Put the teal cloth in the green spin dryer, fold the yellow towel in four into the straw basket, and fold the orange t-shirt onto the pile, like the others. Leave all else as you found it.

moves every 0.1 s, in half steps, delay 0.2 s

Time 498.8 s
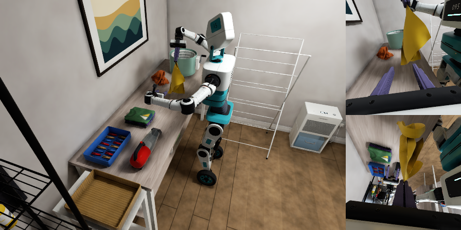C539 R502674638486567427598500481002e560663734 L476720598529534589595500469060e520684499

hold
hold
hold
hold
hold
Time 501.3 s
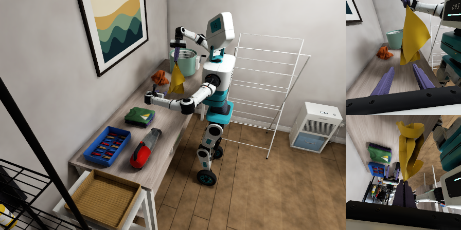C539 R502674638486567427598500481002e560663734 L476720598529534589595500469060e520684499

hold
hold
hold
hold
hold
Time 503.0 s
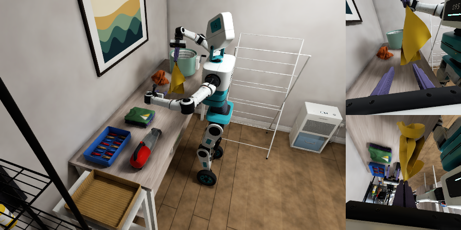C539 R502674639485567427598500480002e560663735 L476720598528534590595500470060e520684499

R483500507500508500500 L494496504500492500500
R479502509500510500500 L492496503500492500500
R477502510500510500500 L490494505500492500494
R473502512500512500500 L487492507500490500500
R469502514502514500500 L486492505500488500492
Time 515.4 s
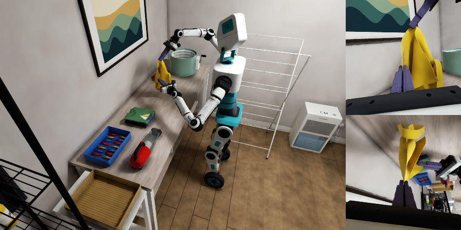C539 R469679655440569460556500417002e576644713 L467713636445496584584500555002e537733514

hold
hold
hold
hold
hold
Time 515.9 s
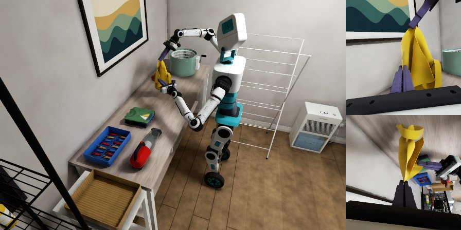C539 R469679655440569460556500417002e576644713 L468713636445496584584500555002e537733514

hold
hold
R500502502 L500494498498500496500
R500504502 L498490498497502490500
R502510504 L498482496495502482500e479468490
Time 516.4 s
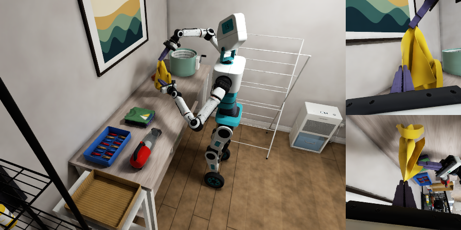C539 R469679655440569460556500417002e576644713 L467713635445497584584499555002e537733514

R502512504 L500476494494502477500
R502512506 L501474492492504475500
R502512506 L501476492492504473500
R502514506 L501474492494502474500
R502514504 L500474494494502474500
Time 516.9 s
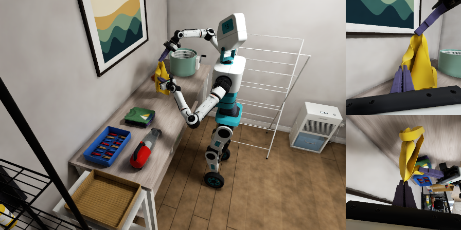C539 R469682656440569460556500417002e577645715 L467707634448514585583485553002e530720510

R502512506 L500474494492504473500
R501508508500498500510 L502474494492504475500
R503504508500494498500 L502474494494504476500
R507498511500492498521 L502474498494502474500
R507496513502490498500 L502472500494502474500
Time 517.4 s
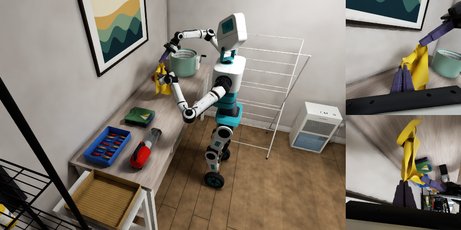C539 R470685658442570458558500419008e577647717 L468699632457533584579467553002e523710511

R509494513502490498515 L504472500492502475500
R509494513502490498500 L504472498494504476500
R509494513502490498507 L504472500494502474500
R511498515502488496500 L504474500494502476500
R513502515502484496500 L504476502494502477500
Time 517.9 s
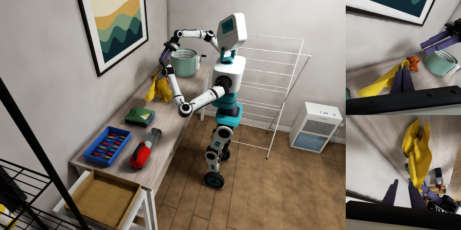C539 R472683662447571455565500424041e577649719 L469693632468546583571454553002e516703519

R517506513504478498500 L504476502493502479500
R521510513506476498500 L504478504493502479500
R523510516508474497500 L502480504495502482500
R523510514508474497504 L502480504495502482500
R521510513506474496500 L502478502495502482500
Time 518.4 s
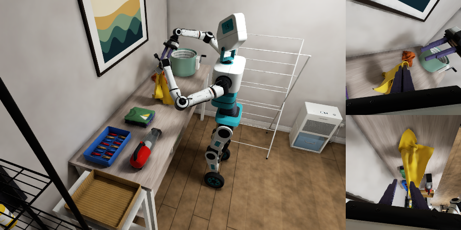C539 R477685666458575449579502438041e575653720 L470686633480556580562444555002e511696527

R523510516506474496500e491504491 L504478502495502482500
R523510516506474496500 L504478504495502482500
R523510516508474497500 L504478504495502482500
R523512516508476497500 L502478504495500482500
R523510516506476496500 L502478504495500482500
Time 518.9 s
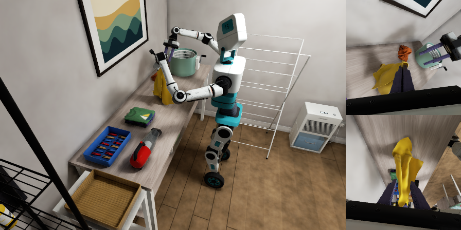C539 R483688670474579445592503460045e572655718 L470680633492562578553436556002e507688535

R523510518506474496500 L504476504495502482500
R523512518508474497503 L504478502495502482500
R523512516508474497500 L504478502495502482500
R523510516506474496500 L504476504495502482500
R523510518506474496500 L504476504493502481500
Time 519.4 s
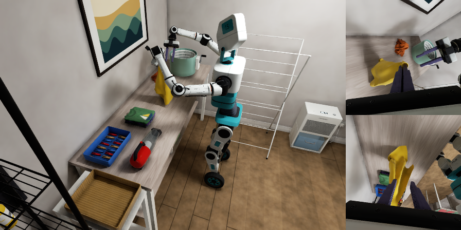C539 R490691675489584446599502483045e569657715 L471674634505566575542431559002e506680543

R523510518508476497500 L504478502493500481500
R517508513506482498497 L502484502495500486500
R511504509504488498500 L502488502499500490500
R506502504502492498500
hold
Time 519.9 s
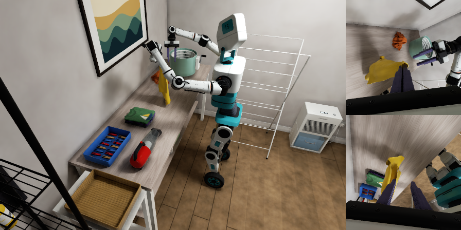C539 R495693678501586450600500502048e566658711 L472669635516568571532428562002e506673552

L498500498500500500500
hold
hold
hold
hold
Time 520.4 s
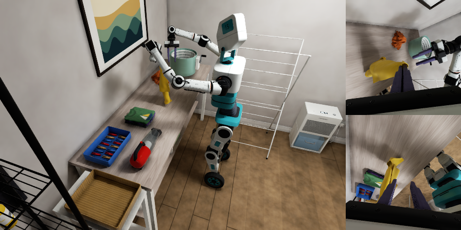C539 R495693679502587450600500504045e565658710 L472669635516568571532428562002e506672552

L500498500
hold
hold
L498500500
hold
